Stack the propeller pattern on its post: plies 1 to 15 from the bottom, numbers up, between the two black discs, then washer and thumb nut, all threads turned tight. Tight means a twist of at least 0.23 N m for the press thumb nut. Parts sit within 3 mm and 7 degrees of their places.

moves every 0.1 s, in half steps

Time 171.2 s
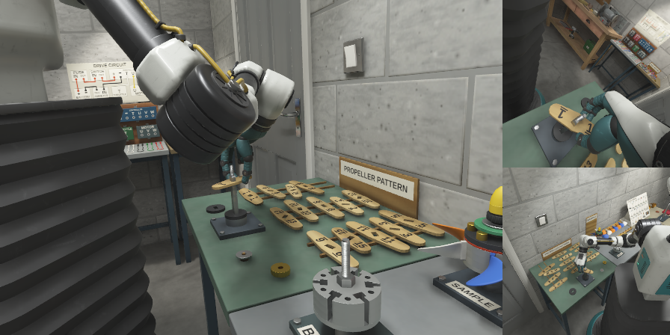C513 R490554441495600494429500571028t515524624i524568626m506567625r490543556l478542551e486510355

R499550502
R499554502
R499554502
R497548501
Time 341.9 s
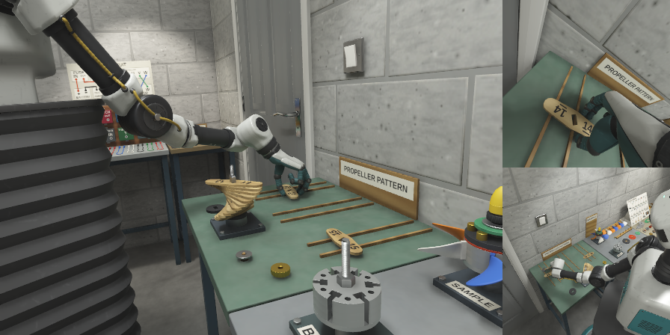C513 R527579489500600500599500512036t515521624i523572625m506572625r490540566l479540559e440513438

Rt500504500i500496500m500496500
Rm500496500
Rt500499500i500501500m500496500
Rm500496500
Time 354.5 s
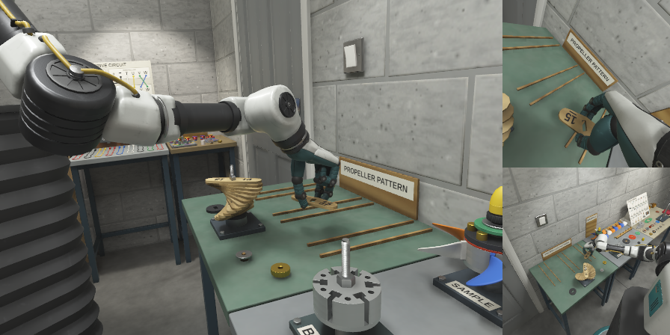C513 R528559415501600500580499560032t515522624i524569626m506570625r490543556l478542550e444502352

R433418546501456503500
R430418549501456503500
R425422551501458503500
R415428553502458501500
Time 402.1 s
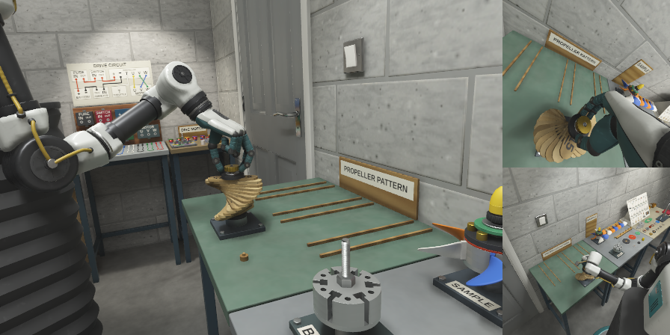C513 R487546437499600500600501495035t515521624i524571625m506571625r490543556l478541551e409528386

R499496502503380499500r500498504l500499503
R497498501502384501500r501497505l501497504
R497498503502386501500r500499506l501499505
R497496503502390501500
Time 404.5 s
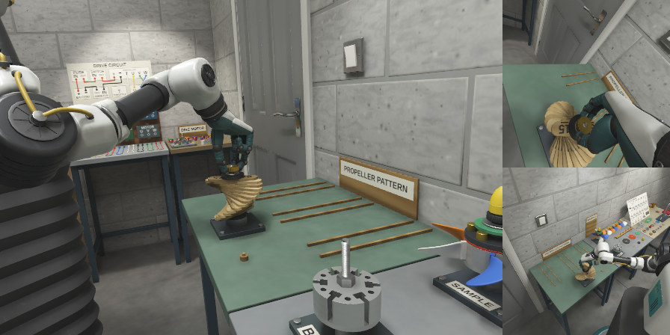C513 R487546438499600500569501573027t516525624i524567625m506568626r490540560l479540555e426517356

R500496500498616499500t499507499i499495499m500492498l500500498
R500498500496618498500t499510498i499494498m500491497r500501497l500501498
R498498499496620498500t499512497m500490497l500501498
R499498497496622498500i499494498
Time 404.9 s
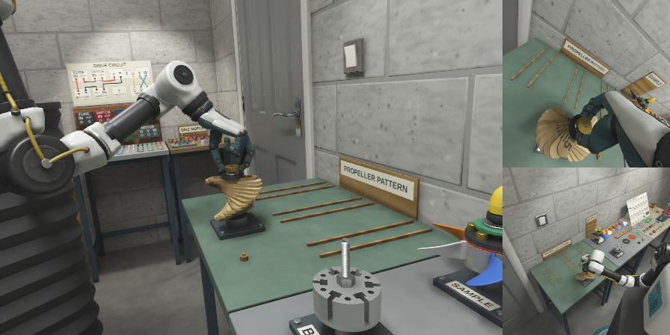C513 R487546438499600501600501503027t515525624i524566625m507568626r490541557l479541552e409528386

R499498497497624501500r499501499l500501499
R496496498497604501500t500507498i499496499m499494498r500501500
R496496498498560499500t500501500i500499500m500499500r500500501l500500501
R496498498498500499500t500498500i500502500m500502500r500499501l500499501
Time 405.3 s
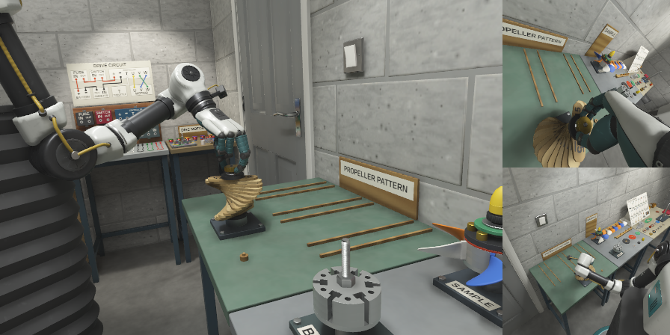C513 R487546438500600501580501440028t515525624i524567625m506569626r490542557l478541551e410526404

R497498497498440499500t500496500i500504500m500503500
R497498497500398500500t500495500i500505500m500504500
R499496497500378500500t500497500i500503500
R500496500501374498500i500502500m500503499r500500502l501500502
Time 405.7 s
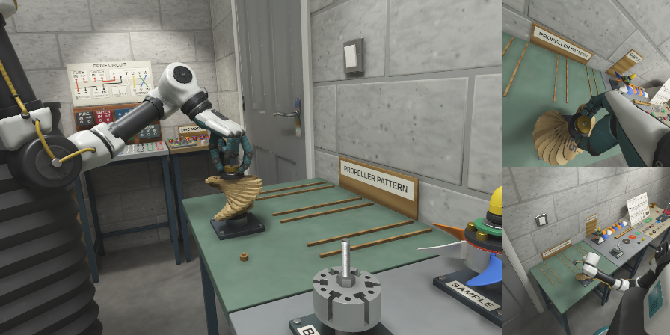C513 R487546437499600500599501489037t515520624i524572625m507573627r490541558l478541552e408528390

R501496503501376498500m500501499r500498503l501499504
R498496504503378499500r500500506l500499503
R498496504502382501500i499501500r500500504
R497496503502384501500r500500502l500500502
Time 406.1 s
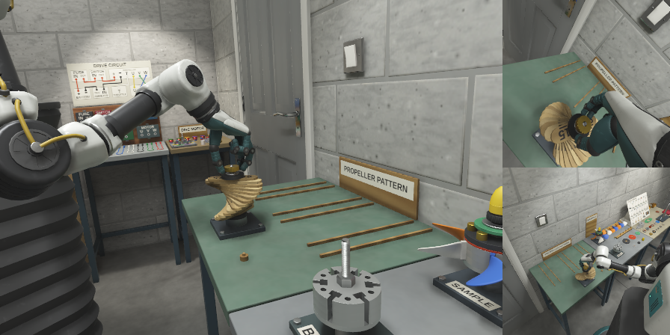C513 R487546437500600499582500557038t515520624i524573625m507574626r490540562l478540555e422520361

R497494503502388501500r500500502
R497494501502392501500r500500502
R499496502502398501500l500500502
R501496503502400501500r500500502
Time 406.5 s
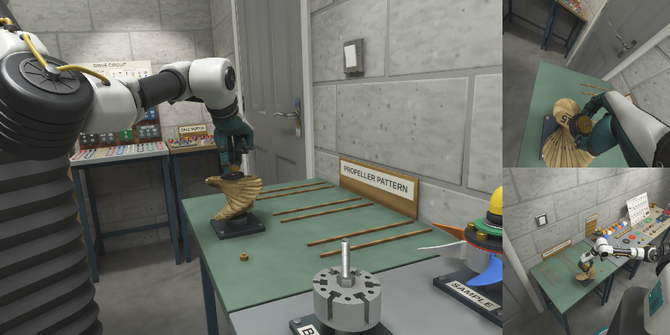C513 R487546437500600499523501597039t515520624i523573625m507574626r490540565l478540557e441502347

R500494504502400501500
R500494504502394501500l501500501
R500494504501392503500t500504500i500496500m500495500
R498494504501414503500i500495500m500494500
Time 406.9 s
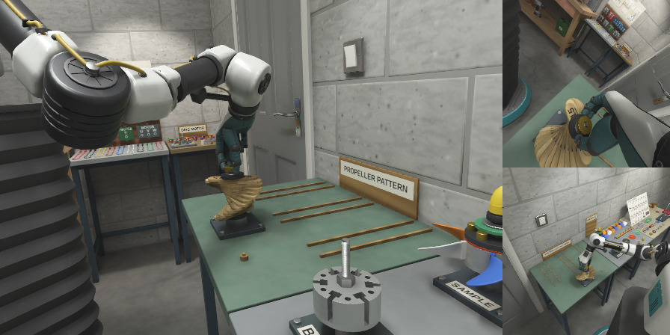C513 R487546437501600500448501586037t515521624i523573625m507573626r490540566l479539559e448504360

R499494502501450503500t500504500m500494500
R498496499500492500500t500499500i500495500m500494500
R498496499500524500500i500495500m500494500
R498496499498562499500i500495500m500500499
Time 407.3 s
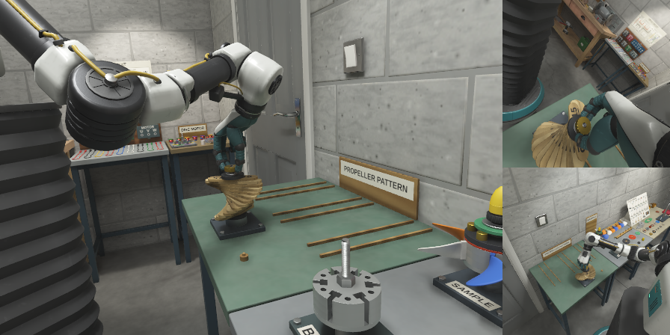C513 R487546438500600500436500577030t515522624i524567626m507567626r490540566l479539559e449505365

R499498497498590499500t500505499i500499499m499497498r500500499
R499498497498604499500t500511498i499497498m499494497r500500497l500500498
R500498500500604500500t501515497i499494498m499491497
R500496500501604498500r500500497l501500497
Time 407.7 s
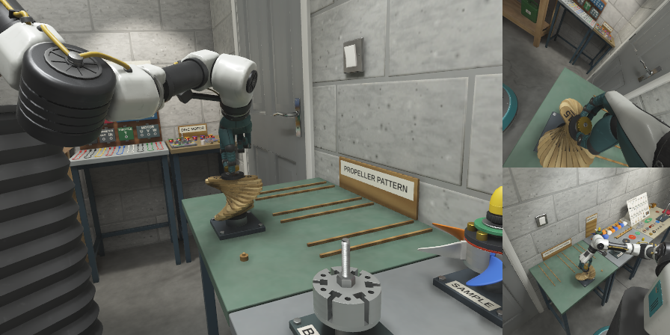C513 R487546437500600499493501600027t515525624i524567625m506568626r490540564l479540558e445501350

R500496500501604498500t501511498m500490497r500500497
R499498502501606498500r500500497l501500498
R499498502501610498500i499493498r500500497l500500498
R500496500498612499500t500510498m500491497r500500497l500500498
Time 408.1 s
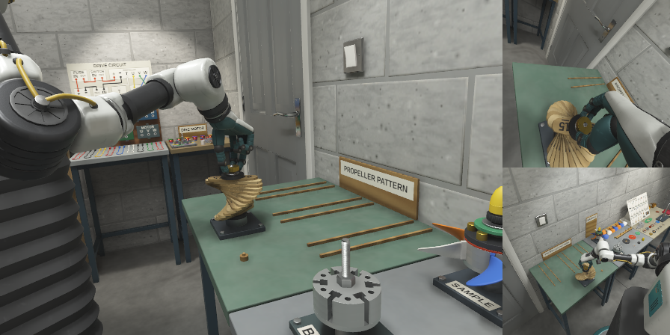C513 R487546438500600500558500581027t516525624i524566625m506568626r490540561l479540555e430513352

R500498500498616499500t500511497l500500498
R500498500498616499500m499490496r500501497l500501498
R498498499498618499500t499509498i499495499m499492497l500501498
R498498499497622501500t499508498i499496499
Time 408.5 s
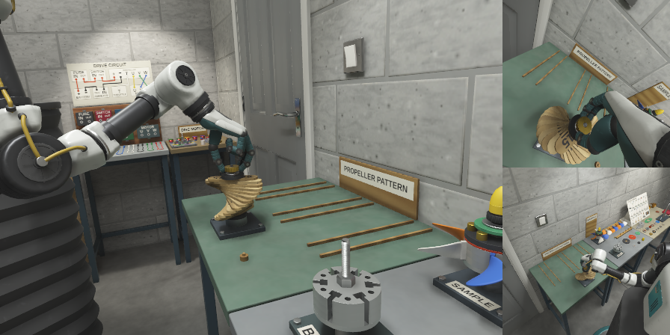C513 R487546438499600501599501517027t516525624i524566625m506567626r491540558l479540552e410527380

R498496499496624500500t499509498i499495499r499501499l500501499
R498496499496624500500t499511498i499494499m500491497l500501499
R496496498496594498500r499501499
R496496498498550499500r500502499
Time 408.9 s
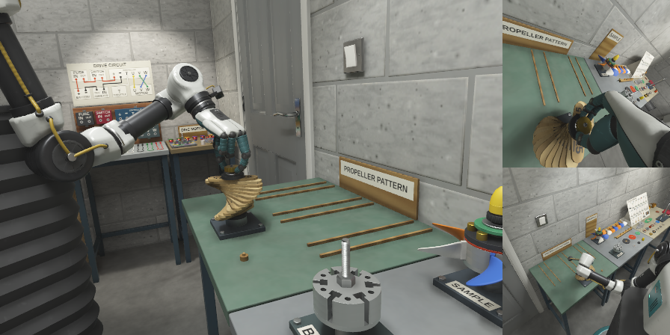C513 R487546438499600501586501448027t515525624i524566625m506568626r490541557l478542551e409526403

Rt500511497
Ri498494498
hold
Rt500508499i499495499m500493498
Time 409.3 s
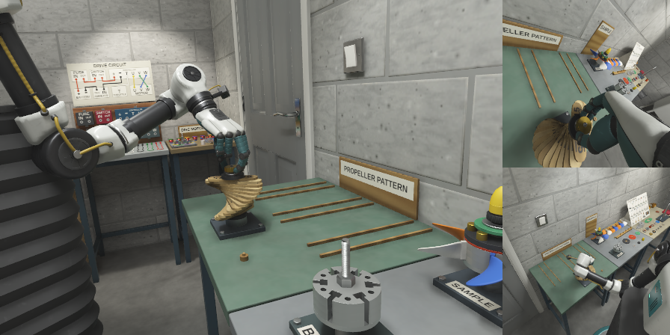C513 R487546438500600500578500437027t516525624i524567625m506568626r490543556l478542551e410526405

R496498498500494500500t500502500i500498500m500498500
R496498498500482500500t500499500i501501500m500501500
R496498498500442500500t499497500i500503500m500503500
R498498499499402502500t499495500i500504500m500504500
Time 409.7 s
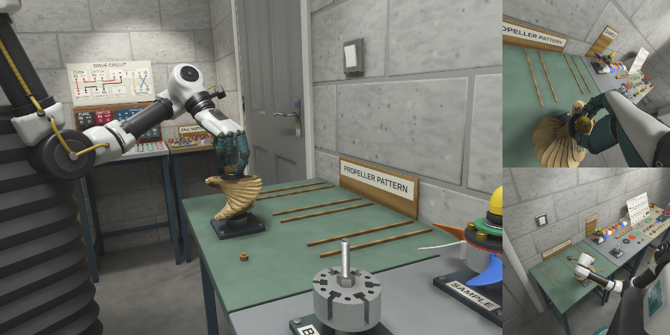C513 R487546438500600500582500443030t516524624i525568626m506570626r490543556l478542551e408527402

R499498497500380500500t499496500
R501496498501376498500t500499500
R500496500501378498500i500502500m500502499r500499504l500500502
R499496502501378498500t499500500m500501499l500499503
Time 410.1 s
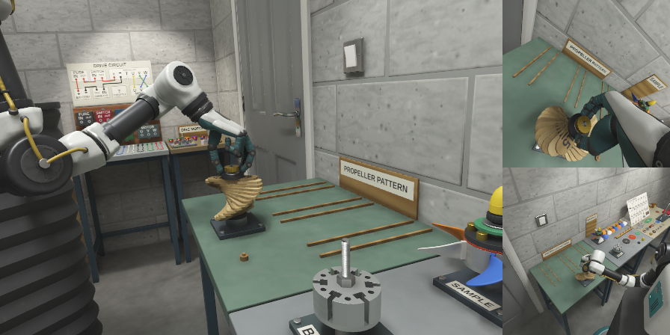C513 R487546437500600499596500526037t515521624i524572626m506573626r490542557l478542551e412527377

R498496504502380501500t500499500i499501500r500497504l501497504
R497496503502384501500r500499505l501498505
R497494503502388501500r500499505l500500503
R497496501502392501500r500500504l500500503
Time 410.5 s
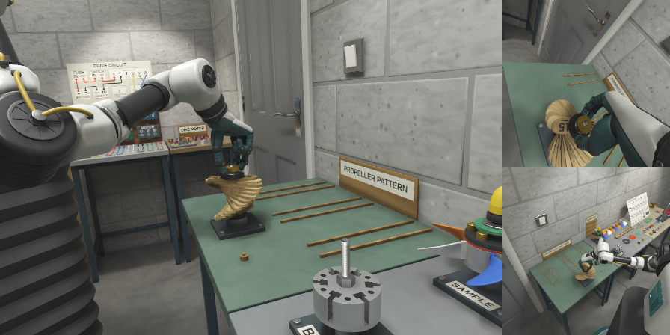C513 R487546437500600499551501586038t515520624i524573626m506574625r490540563l479539557e431511351

R499496502502396501500
R501496503502398501500r500500502
R503494503502398501500r500500501l500500501
R501494503501394503500
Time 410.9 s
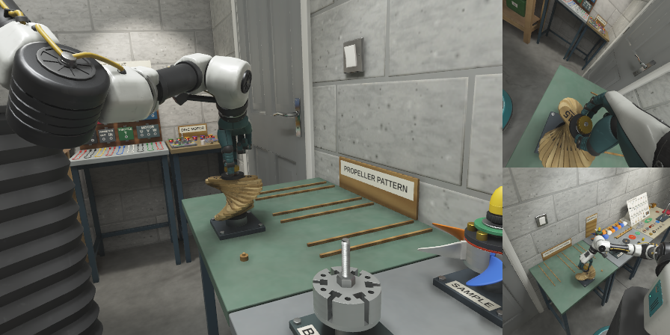C513 R487546437501600499484501599038t515520624i523573626m506574625r490540566l479539559e445501350

R500494504501392503500t500502500i500496500m500497500
R498494504501410503500t500505500i500494500m500495500
R498494504502442501500i500494500m500495500
R498496499500484500500t500504500i500494500m500495500
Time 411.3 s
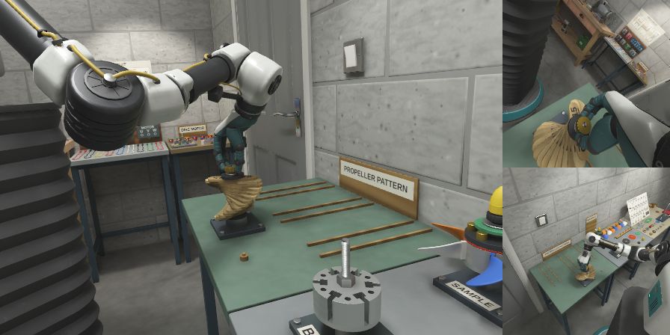C513 R487546438500600500433500574031t515523624i524568626m506569625r490540566l478539559e449505367

R498496499500518500500t500499500m500495500
R496496498498554499500i500499499m500495500
R499498497498586499500t500504499i500496499m500499499
R499498497500602500500t501510498i499493498m500496498r500501498l501500499
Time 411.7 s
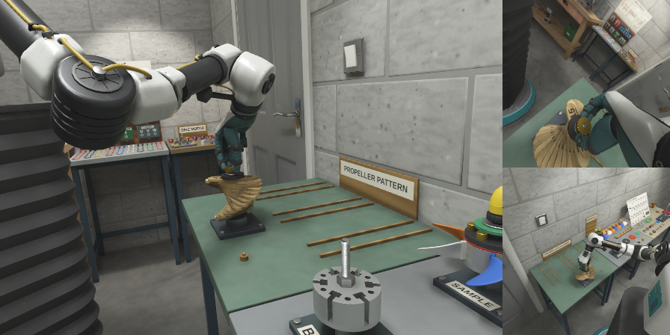C513 R487546438500600499456501590030t515522624i524566626m507567626r490540566l478539559e448503358

R500498500500606500500t501515497i499491498m499493497r500500497l501500497
R500498500500602500500i498490497m499491496
R499498502501602498500r500500497
R499498502501604498500m500491497r500500497l501500498
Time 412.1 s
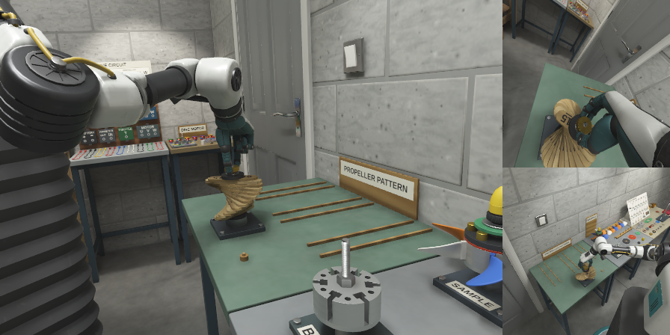C513 R487546437499600499514501599027t515525624i524566626m506568625r490540563l479539556e440503347

R500496500499610497500l501501498
R500496500498612499500i499491498r500500497l500501498
R500496500498614499500
R500498500498616499500r500501497l500500498
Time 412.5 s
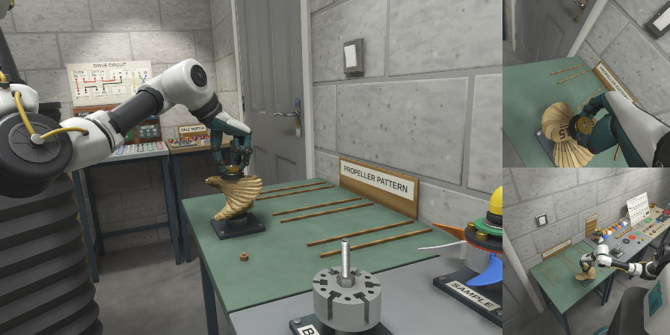C513 R487546438499600500577501564027t515525624i524566626m507568625r490540560l479540554e420522364

R498498499498618499500
R498498499496620498500l500501498
R498498499496622500500r499501498
R498496499496622500500
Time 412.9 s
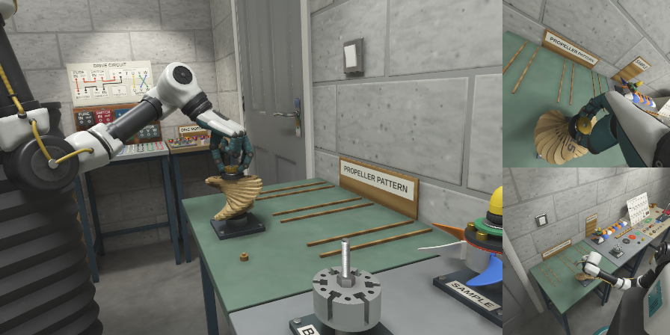C513 R487546438499600501598501480027t515525624i525566626m507568625r490541557l479541552e408528393

R496496498498600499500t501507499i499495499m500495499r500501500
R496498498498554499500t500501500i500499500m500499500r501499501l500499501
R496498498498496499500t500498500i500502500m500502500
R496498498500434500500t500496500i500504500m500504500
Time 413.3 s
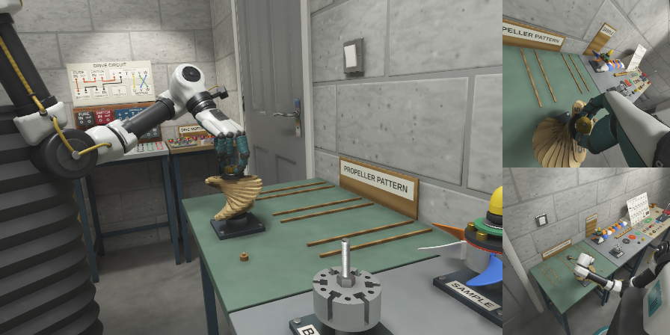C513 R487546438500600500580500440029t515524624i525567626m507569626r491541557l478541552e409526404

R498498499500394500500t500495500i499508499m500505499r500500502l501500501
R499498497500376500500t500497500i499507499r499500504l500500503
R501496498501374498500t500499500i499504499r499499504l500499503
R500496500501376498500i499500500m499500500r500498503
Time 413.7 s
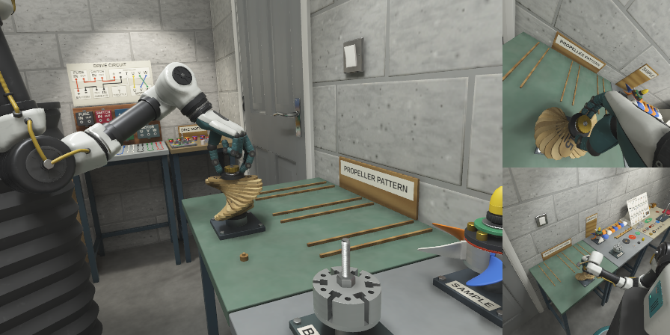C513 R487546437499600499599501512040t515520624i524575625m507574625r490540561l478540555e409528383

R499494502501378498500i500498500r500499503l500500502
R498496504502382501500l500500502
R497496503502386501500
R497496503502390501500r500500502l500500502
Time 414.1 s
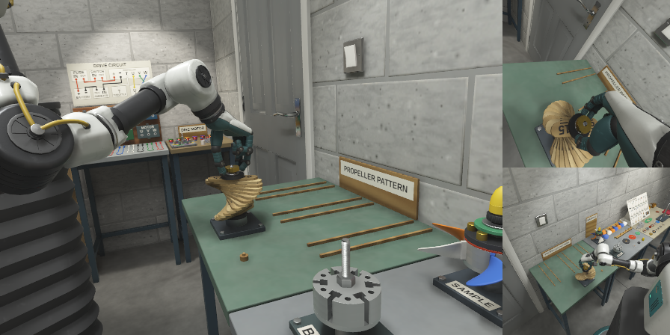C513 R487546437500600499561501579039t515520624i524573625m506573625r490539564l478539557e428515354

R498494504502392501500
R499494502502396501500r500501501l501500502
R501494503502398501500r500501501
R501494503502398501500
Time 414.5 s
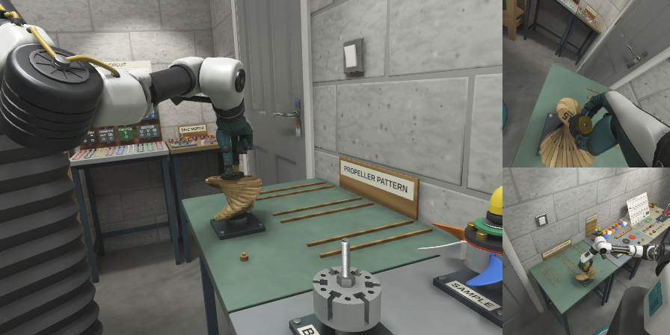C513 R487546437501600499497501600038t515520624i524573625m506573625r490540565l479539559e444501349

R500494504502392501500
R498494504502394501500t500505500i500496500m500495500
R498494504502418501500
R499494502501454503500i500496500m500495500
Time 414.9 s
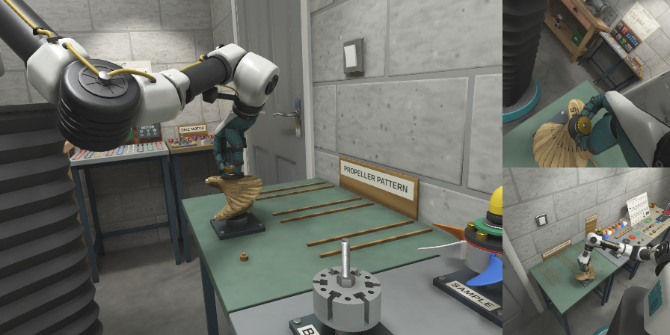C513 R487546437501600500440501580034t515522624i524571625m506571625r490540566l479539559e449505365

R498496499499494502500t500499500i500496500m500495500
R498496499500528500500i500496500m500495500
R496498498498564499500i500496500m500498500
R499496497498592499500t500502500i499500500
